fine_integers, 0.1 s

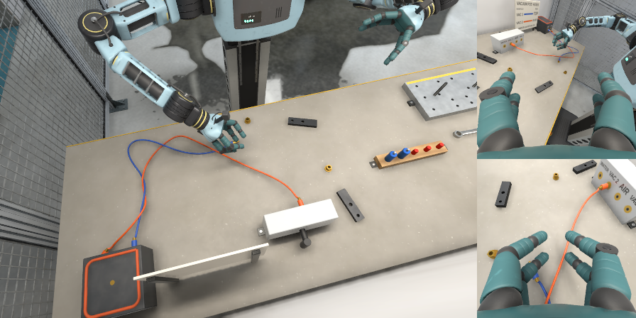R 474 -181 119, 30 67 -69, 93 -37 4, 24, tips 19 -20 131, 19 20 131, -19 21 131, -19 -20 131. L 338 302 284, 24 -91 -35, -87 -36 34, 112, tips 19 66 131, 19 -66 131, -19 -66 131, -19 66 131. Base. Camera 885 -257 828, -44 8 -89, 24 97 -3
47364,-18109,11858,-21072,-14452,-9412,2402,1858,-2017,13105,1857,2005,13099,-1857,2054,13095,-1857,-2027,13141,33816,30196,28380,18249,-9351,9545,11170,1857,6612,13103,1857,-6614,13101,-1857,-6614,13101,-1857,6616,13100,0,0,0

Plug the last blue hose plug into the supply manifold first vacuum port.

43304,-20829,11206,-18221,-16990,-7985,2385,1858,-2017,13103,1857,1999,13094,-1857,2111,13136,-1857,-2034,13147,33811,30193,28370,18263,-9361,9544,11170,1857,6612,13103,1857,-6616,13100,-1857,-6616,13100,-1857,6616,13100,-1,-1,-1
